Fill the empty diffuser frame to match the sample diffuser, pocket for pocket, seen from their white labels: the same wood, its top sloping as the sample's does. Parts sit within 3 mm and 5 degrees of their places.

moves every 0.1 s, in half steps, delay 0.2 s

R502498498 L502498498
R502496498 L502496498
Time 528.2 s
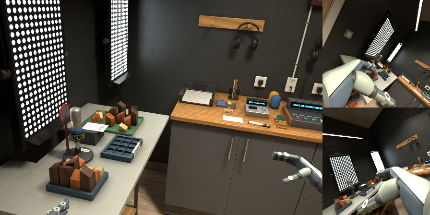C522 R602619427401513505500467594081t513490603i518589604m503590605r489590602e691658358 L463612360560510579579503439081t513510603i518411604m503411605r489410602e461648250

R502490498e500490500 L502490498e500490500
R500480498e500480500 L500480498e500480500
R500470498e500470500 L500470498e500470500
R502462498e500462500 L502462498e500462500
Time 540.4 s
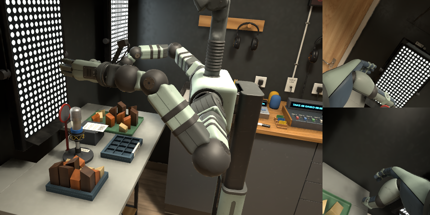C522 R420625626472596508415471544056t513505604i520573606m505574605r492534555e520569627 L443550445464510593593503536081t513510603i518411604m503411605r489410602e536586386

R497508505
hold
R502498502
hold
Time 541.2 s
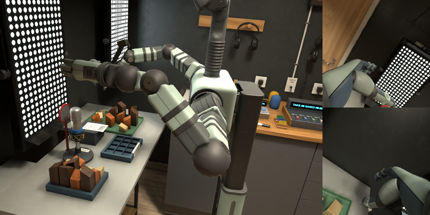C522 R417630628476596511416474547054t513506604i520573606m505573605r492534555e516570625 L444550445464510593593503536081t513510603i518411604m503411605r489410602e536586386

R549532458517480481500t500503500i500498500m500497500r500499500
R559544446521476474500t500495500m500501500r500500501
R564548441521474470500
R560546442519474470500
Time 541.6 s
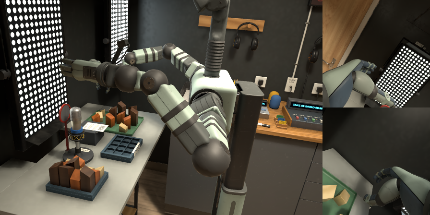C522 R426636621486597518408480534046t513512605i520571606m505569605r492533555e517569625 L444550445464510593593503535081t513510603i518411604m503411605r489410602e536586386

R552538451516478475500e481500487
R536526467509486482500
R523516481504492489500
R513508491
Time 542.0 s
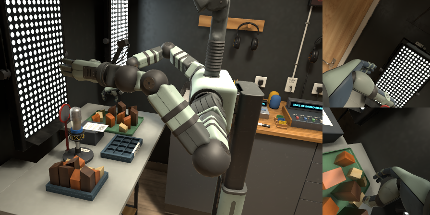C522 R438645609501595530401496516050t513508605i520570606m505570605r492534556e514568623 L444550445464510593593503536081t513510603i518411604m503411605r489410602e536586386

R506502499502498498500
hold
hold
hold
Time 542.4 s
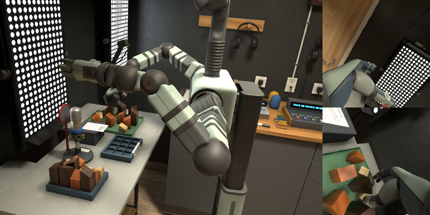C522 R440647608504595531401500513050t513508605i520570606m505570605r492534556e513568622 L444550445464510593593503536081t513510603i518411604m503411605r489410602e536586386

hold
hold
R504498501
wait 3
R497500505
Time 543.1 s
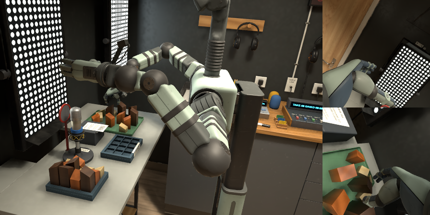C522 R440646608504595531401500513050t513508605i520570606m505570605r492534556e514568622 L444550445464510593593503536081t513510603i518411604m503411605r489410602e536586386

R490504510
R483506516498498500500
R479508520498496500500
R483512519
R489518514500498500500
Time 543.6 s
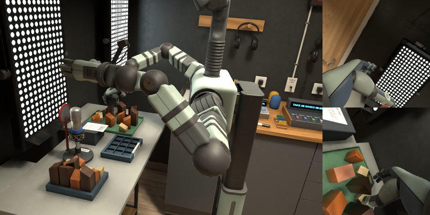C522 R437647610504595531401500512050t513508605i520570606m505570605r492534556e513569622 L444550445464510593593503536081t513510603i518411604m503411605r489410602e536586386

R493532507
R498542502t500502500i500499500m500498500
R502540502t500505500i500495500m500495500
R502530502t500508500i500492500m500492500
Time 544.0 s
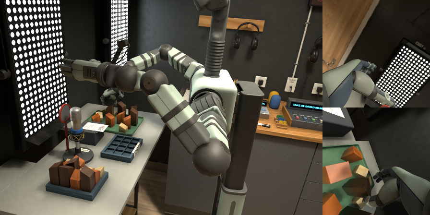C522 R434654613504595531401500511049t513508605i520570606m505570605r492534556e511572621 L444550445464510593593503536081t513510603i518411604m503411605r489410602e536586386

R502516500t500505500i500495500m500495500
Rt500504500i500495500m500495500
Rt500499500i500498500m500498500
Rt500505499i500496499m500498499r500500499
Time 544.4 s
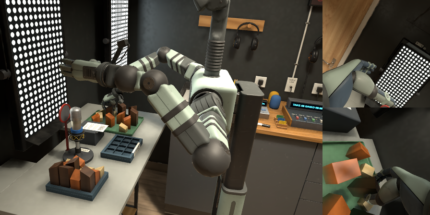C522 R434659613504595531401500511037t513514605i520564606m505564605r492534556e510574621 L444550445464510593593503536081t513510603i518411604m503411605r489410602e536586386

Rt501512498i499495499m500496499r500500497
Rt501517496i499493498m500494498
R502498502t501515497r500500497
R504490501t501516497i499491499m500492498r500500498
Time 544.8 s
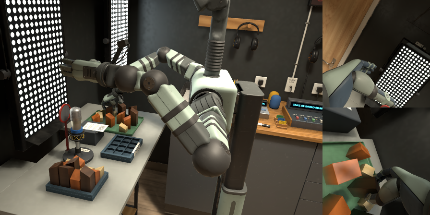C522 R434659613504595531401500511033t513516604i520562605m505562605r492534553e510574621 L444550445464510593593503536081t513510603i518411604m503411605r489410602e536586386

R504480499500498500500t501515497i499491499r500500498
R503460495498496502500r500500498
R507440493496496503500r500500498e520480510
R511420486496494503500e527476513
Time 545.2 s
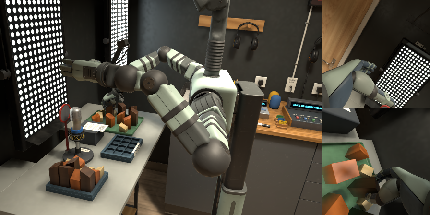C522 R434655612503595530400500509033t513516604i520562606m506562605r492534551e512572622 L443550445464510593593503536081t513510603i518411604m503411605r489410602e536586386

R514408477495488505500r500500498e533470514
R519416460490480510500
R526434444486472513500
R533456428487462517500r500501499
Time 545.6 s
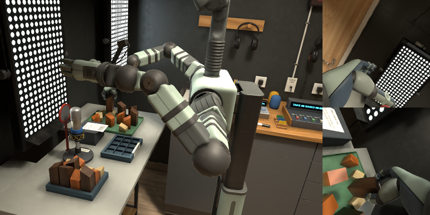C522 R436637607496597526400495500033t513516604i520562606m506562605r492534549e520567626 L444550445464510593593503535081t513510603i518411604m503411605r489410602e536586386

R536472414488456521500
R537484405488452523500
R534490400492450522500
R531492398497452519500r500501499
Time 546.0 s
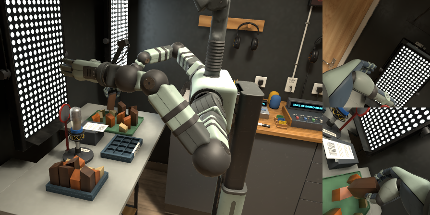C522 R442630588476596512406480471033t513516604i520562606m506562605r492535548e530570632 L444549445464510593593503535081t513510603i518411604m503411605r489410602e536586386

R529492395501452516500
R526494393506452511500e471500489
R524498392510454508500
R519506395515456503500
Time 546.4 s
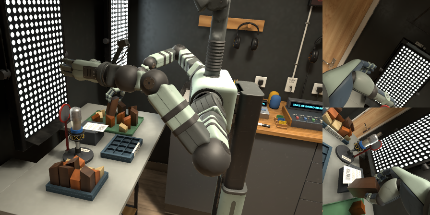C522 R448629562462592501428471437033t513516604i520562606m506562605r492536547e529571632 L444550445464510593593503536081t513510603i518411604m503411605r489410602e536586386

R514514393518456501500
R511526396520458496500
R507536399521460494500
R506544405520462490500
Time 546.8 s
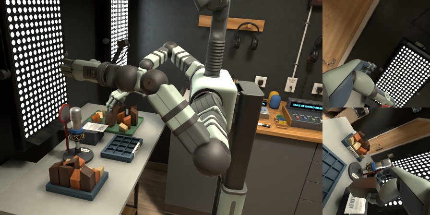C522 R450632542462592501449480416033t513516604i520562606m506562605r492536547e513565621 L444550445464510593593503536081t513510603i518411604m503411605r489410602e536586386

R505550411520466490500e424502411
R505550430517474491500
R504546448511480492500
R503534473507488495500
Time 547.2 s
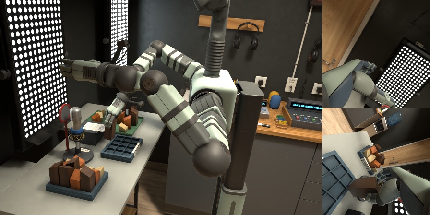C522 R451644522468595506473497404033t513516604i520562606m506562605r492536547e497565602 L443550445464510593593503536081t513510603i518411604m503411605r489410602e536586386

R502522489504494499500
R502510500
R502502502
hold
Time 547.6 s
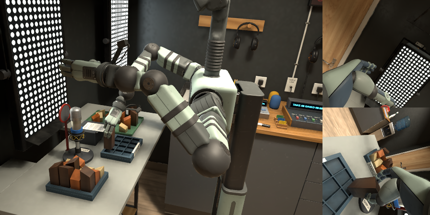C522 R451649519470595507477500403033t513516604i520562606m506562605r492536547e493567597 L444550445464510593593503536081t513510603i518411604m503411605r489410602e536586386

hold
R502504502498500498500
R501510504
R501514506498500498500
